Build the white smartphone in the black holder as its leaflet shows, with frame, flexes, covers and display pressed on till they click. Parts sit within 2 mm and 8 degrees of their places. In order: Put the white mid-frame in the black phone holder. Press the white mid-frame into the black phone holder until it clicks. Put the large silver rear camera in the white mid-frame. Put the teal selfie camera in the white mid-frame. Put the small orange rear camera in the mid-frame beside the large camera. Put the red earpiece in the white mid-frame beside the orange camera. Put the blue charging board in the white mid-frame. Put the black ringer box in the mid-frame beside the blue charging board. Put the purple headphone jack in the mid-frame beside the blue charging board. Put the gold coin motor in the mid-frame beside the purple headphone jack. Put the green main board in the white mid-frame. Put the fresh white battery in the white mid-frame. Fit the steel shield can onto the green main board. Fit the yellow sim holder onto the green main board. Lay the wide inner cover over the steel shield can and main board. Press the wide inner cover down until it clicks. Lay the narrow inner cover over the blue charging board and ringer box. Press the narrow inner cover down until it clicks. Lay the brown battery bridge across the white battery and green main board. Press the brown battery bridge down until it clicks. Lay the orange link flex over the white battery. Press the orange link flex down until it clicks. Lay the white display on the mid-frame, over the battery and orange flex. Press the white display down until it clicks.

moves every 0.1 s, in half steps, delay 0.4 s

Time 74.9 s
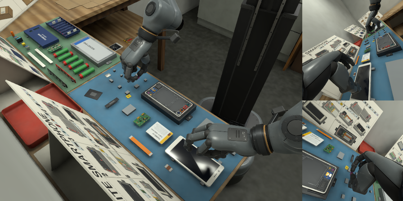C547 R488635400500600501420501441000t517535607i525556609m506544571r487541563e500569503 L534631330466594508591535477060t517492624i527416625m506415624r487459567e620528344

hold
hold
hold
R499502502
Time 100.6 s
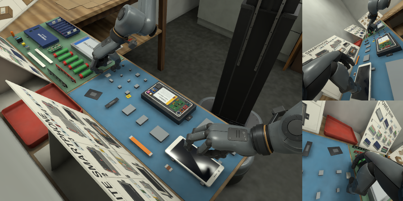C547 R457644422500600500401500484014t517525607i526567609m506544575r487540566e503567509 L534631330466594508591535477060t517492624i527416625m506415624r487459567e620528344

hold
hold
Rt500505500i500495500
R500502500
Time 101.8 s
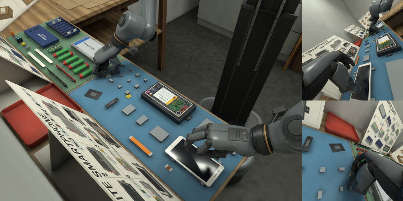C547 R457650422500600500401500484006t517529607i525560609m506544575r487540566e504569508 L534631330466594508591535477060t517492624i527416625m506415624r487459567e620528344

R501454498502494501500m500500497
R506436497502492501500t500501500
R521438487500490500500
R544460472501488498500e491486499
R567480456500486500500e495508485
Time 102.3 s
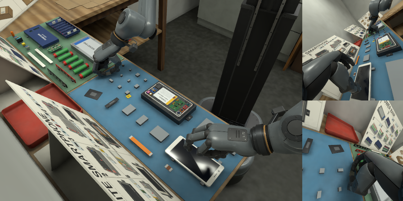C547 R457646422500600500402500482006t517529607i525560609m506544572r487540564e504568509 L534631330466594508591535477060t517492624i527416625m506415624r487459567e620528344

R583492444500484500500e501526475
R592498440500484500500e506538466
R593498439500484500500e509540461
R593500439501484498500e508540458
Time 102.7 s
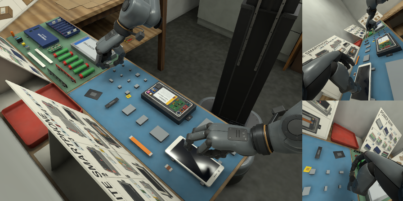C547 R464636418500600501403500474006t517529608i525559609m506544571r487540563e501563511 L534631330466594508591535477060t517492624i527416625m506415624r487459567e620528344

R593500439499484497500
R593500439498484499500
R594498441500482500500
R594498441500482500500e515536442
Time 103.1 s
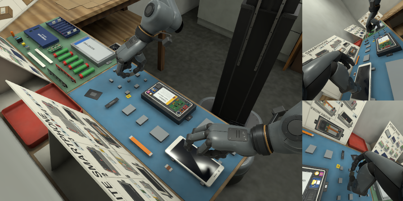C547 R483635405500600501407500463006t517529608i525559609m506544571r487540563e502570504 L534631330466594508591535477060t517492624i527416625m506415624r487459567e620528344

R592498440498484499500e516534437
R585504445499486497500e520530442
R570512455501486498500
R548520470500490500500
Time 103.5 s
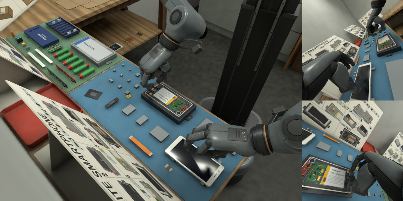C547 R504635392500600501412500452006t517529608i525559609m506544571r487540563e506580493 L534631330466594508591535477060t517492624i527416625m506415624r487459567e620528344

R524528486500494500500
R506526497498496499500
R500514500
hold
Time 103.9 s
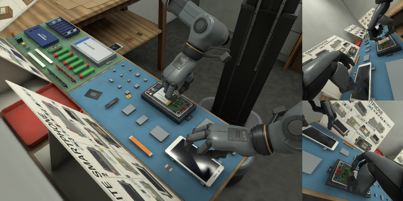C547 R521637381500600502418501443006t517529608i525559609m506544571r487540563e510586481 L534631330466594508591535477060t517492624i527416625m506415624r487459567e620528344

hold
hold
R498504499
R498508499
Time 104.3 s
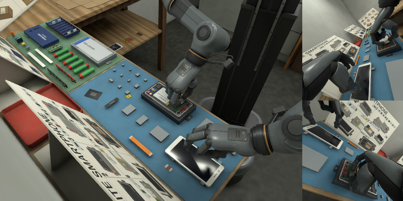C547 R522641380500600501419501441006t517529608i525559609m506544571r487540563e511588479 L534631330466594508591535477060t517492624i527416625m506415624r487459567e620528344

R498508499
R500506500
R500504500
hold
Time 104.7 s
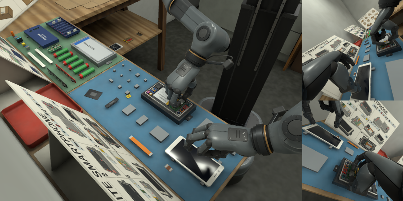C547 R522642380500600501419501441006t517529608i525559609m506544571r487540563e512588479 L534631330466594508591535477060t517492624i527416625m506415624r487459567e620528344

hold
hold
Ri500499500
Rt501500500i500499500
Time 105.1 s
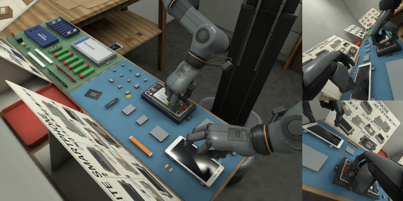C547 R522643379500600501419501441006t517529608i525559609m506544571r487540563e512588479 L534631330466594508591535477060t517492624i527416625m506415624r487459567e620528344

Rt500499500i500501500
Rt500498500i500502500
Rt499497500i500503500
Rt500499500i501504500m500500502r500500501
Rt500501500m500500503r500500502
Rm500500503r500500503
